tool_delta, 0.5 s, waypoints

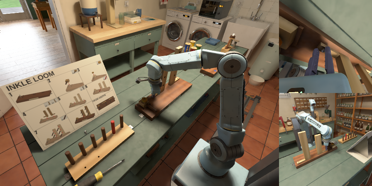R 108 547 649, 4 100 3, -10 -2 99, 17. Camera 601, 3 65 76, 100 -5 0

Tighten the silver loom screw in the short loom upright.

R506497500500499377501
